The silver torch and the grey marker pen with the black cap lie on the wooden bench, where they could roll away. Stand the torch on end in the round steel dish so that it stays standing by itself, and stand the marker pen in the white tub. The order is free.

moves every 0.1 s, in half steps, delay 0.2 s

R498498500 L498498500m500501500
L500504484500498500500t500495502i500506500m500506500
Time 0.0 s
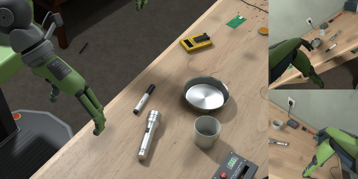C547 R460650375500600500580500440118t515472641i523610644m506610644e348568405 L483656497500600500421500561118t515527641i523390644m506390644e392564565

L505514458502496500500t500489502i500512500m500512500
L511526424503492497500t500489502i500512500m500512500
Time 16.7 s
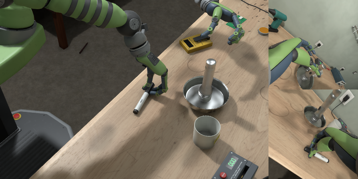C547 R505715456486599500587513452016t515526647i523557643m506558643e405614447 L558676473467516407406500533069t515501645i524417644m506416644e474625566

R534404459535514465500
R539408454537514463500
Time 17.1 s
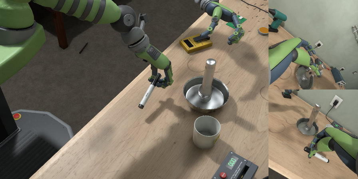C547 R510703453500599514586507449016t515526647i523557643m506558643e402606441 L558676473467516407406500533069t515501645i524417644m506416644e474625566

R542430443538516462500
R541438439538516462500
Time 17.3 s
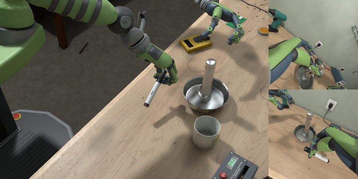C547 R515695449513596526584503446016t515526647i523557643m506558643e398601434 L558676473467516407406500533069t515501645i524417644m506416644e474625566

R541442437538516460500
R538450436536516461500
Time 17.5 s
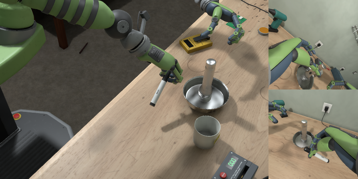C547 R518691446521592532582501443016t515526647i523557643m506558643e398600432 L558676473467516407406500533069t515501645i524417644m506416644e474625566

R538454436536516461500
R536460434537514463500
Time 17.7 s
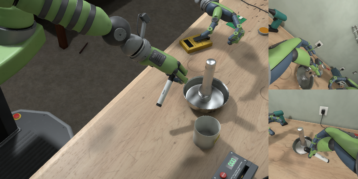C547 R522687442531586540580499440016t515526647i523557643m506558643e397599428 L558676473467516407406500533069t515501645i524417644m506416644e474625566

R536464432537514463500t502512500
R533470431538514462500
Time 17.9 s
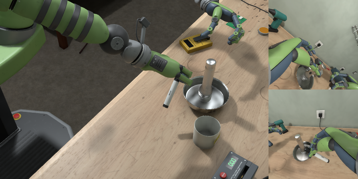C547 R526683437541578546577497436016t515526647i523557643m506558643e396599426 L558676473467516407406500533069t515501645i524417644m506416644e474625566

R532476433538516460500
R529482432538516460500e518536471
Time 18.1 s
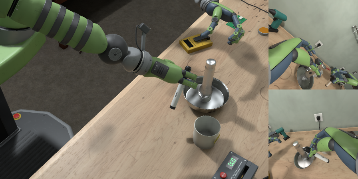C547 R529680432550569552574496433016t515526647i523557643m506558643e396600422 L558676473467516407406500533069t515501645i524417644m506416644e474625566

R527486432536516461500
R527490432536516461500
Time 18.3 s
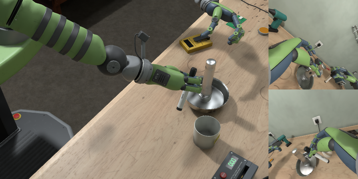C547 R533678426561556557570496429016t515526647i523557643m506558643e397603418 L558676473467516407406500533069t515501645i524417644m506416644e474625566

R527496432537516463500
R525502433538516462500
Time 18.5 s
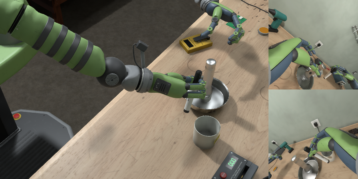C547 R535676423566547559568496427016t515526647i523557643m506558643e398604417 L558676473467516407406500533069t515501645i524417644m506416644e474625566

R524506435537516463500
R521510440535514465500
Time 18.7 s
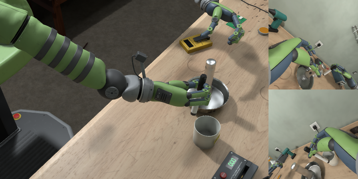C547 R538675418573534560564496424016t515526647i523557643m506558643e400608414 L558676473467516407406500533069t515501645i524417644m506416644e474625566

R517510451530512468500
R510508465520508479500
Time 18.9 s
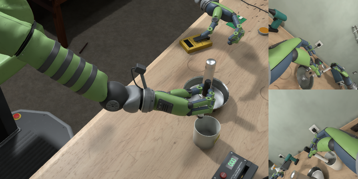C547 R540675413578521559561498421016t515526647i523557643m506558643e402613411 L558676473467516407406500533069t515501645i524417644m506416644e474625566

R504504481
hold
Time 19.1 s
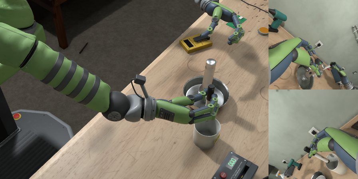C547 R542676409581510558558500419016t515526647i523557643m506558643e404618408 L558676473467516407406500533069t515501645i524417644m506416644e474625566

R498500499501502498500
hold
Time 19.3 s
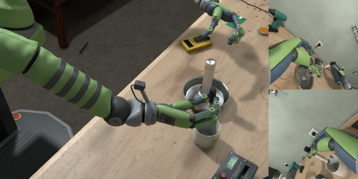C547 R543676407582506557557500418016t515526647i523557643m506558643e404622406 L558676473467516407406500533069t515501645i524417644m506416644e474625566

hold
hold
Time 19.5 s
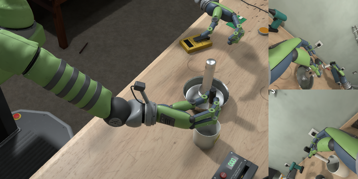C547 R543676407582506557557500418016t515526647i523557643m506558643e405622406 L558676473467516407406500533069t515501645i524417644m506416644e474625566

R498522499499500502500
R498550499497500507500
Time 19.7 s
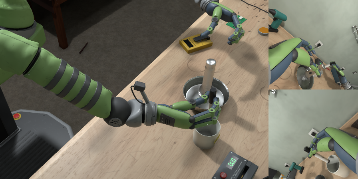C547 R543676407582506557557500418016t515526647i523557643m506558643e405622406 L558676473467516407406500533069t515501645i524417644m506416644e474625566

R498574499498500509500e517546504
R498582499498500509500e520552506
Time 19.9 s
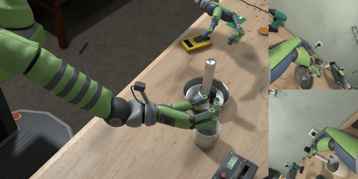C547 R543677407582506557557500418016t515526647i523557643m506558643e405622407 L558676473467516407406500533069t515501645i524417644m506416644e474625566

R498578499e517554504
R498568499e517552502
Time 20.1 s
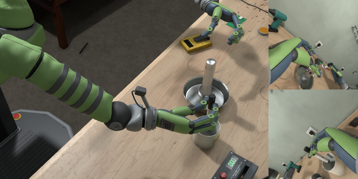C547 R543683407582509557557501418016t515526647i523557643m506558643e406625406 L558676473467516407406500533069t515501645i524417644m506416644e474625566

R498556499e513546501
R498540499
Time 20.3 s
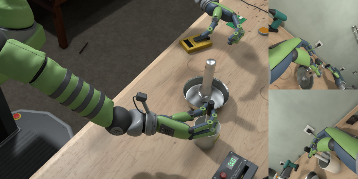C547 R543690407582510557557502418016t515526647i523557643m506558643e407629407 L558676473467516407406500533069t515501645i524417644m506416644e474625566

R496526499
hold
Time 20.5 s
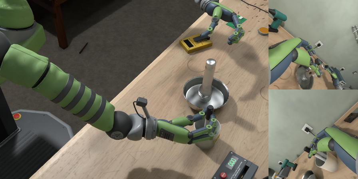C547 R543694407582510557557502418016t515526647i523557643m506558643e408632407 L558676473467516407406500533069t515501645i524417644m506416644e474625566

hold
hold
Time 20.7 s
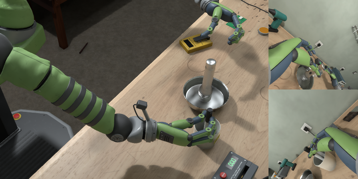C547 R543697407582511557557502418016t515526647i523557643m506558643e409634407 L558676473467516407406500533069t515501645i524417644m506416644e474625566

hold
Rt501506500i500496499m500498499
R498496500t499500500i500499500m500499500
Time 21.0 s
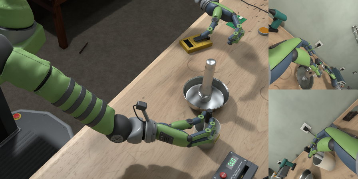C547 R543697407582510557557502418016t515526647i523557643m506558643e409635407 L558676473467516407406500533069t515501645i524417644m506416644e474625566

Rt500499500i500501500m500501500
Rt500499500i500502500m500502500
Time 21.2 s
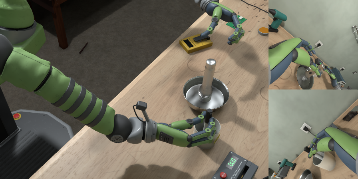C547 R543697407582511557557502418017t515526647i523557643m506558643e409635407 L558676473467516407406500533069t515501645i524417644m506416644e474625566

Rt500498500i500503500m500503500
Rt500497500i500503500m500503500
